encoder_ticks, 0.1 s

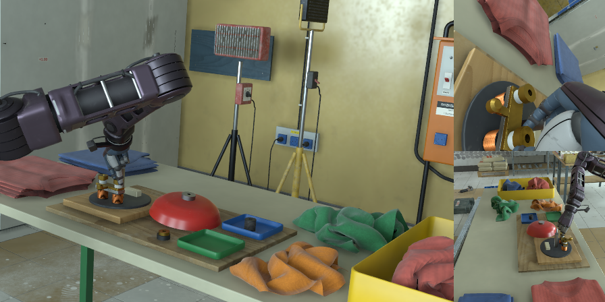R joints 116 36 -128 116 64 -32 31, 496 -52 100, 22 -14 -97, 50 87 -1, 8, tips 11 25 104, 13 55 105, 6 36 54, -9 34 49, -18 34 44. Torso joints 565. Base. Camera -644 -1062 505, 84 51 -20, 53 -84 7
3371,2457,587,3371,2781,1685,2404,8,11,25,104,13,55,105,6,36,54,-9,34,49,-18,34,44,565,0,0,2048

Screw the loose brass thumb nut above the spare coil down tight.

3325,2433,659,3407,2654,1472,2707,0,16,52,92,18,28,93,6,37,54,-9,35,48,-18,34,44,565,0,0,2048
